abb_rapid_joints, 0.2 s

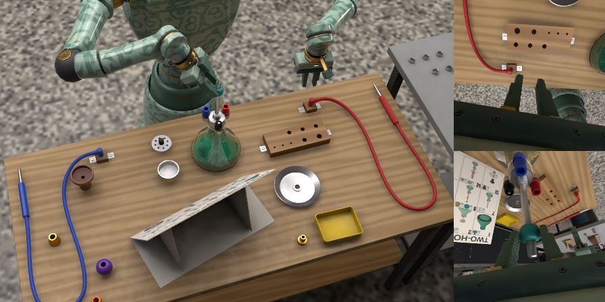R joints 95 36 -72 119 103 -82 -134, 472 -17 347, 30 54 -79, -88 47 -1, 34. L joints 81 60 -64 111 131 -128 -95, 462 304 252, 0 0 -100, -18 -98 0, 22. Torso joints 288. Base. Camera 1534 -367 1719, -51 19 -84, 31 95 3
T_ROB_R: MoveAbsJ [94.8,35.8,-72.2,119.1,103.2,-82.3,-134.3], vmax, fine, tool0;
T_ROB_R: g_MoveTo 34.1;
T_ROB_L: MoveAbsJ [81.1,59.6,-64.3,111.2,130.6,-128.2,-95.4], vmax, fine, tool0;
T_ROB_L: g_MoveTo 22.1;
Set_torso [287.9];
Set_base [0.0,0.0,0.0];

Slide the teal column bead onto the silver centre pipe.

T_ROB_R: MoveAbsJ [89.7,36.3,-73.6,120.2,96.9,-79.8,-135.4], vmax, fine, tool0;
T_ROB_R: g_MoveTo 29.6;
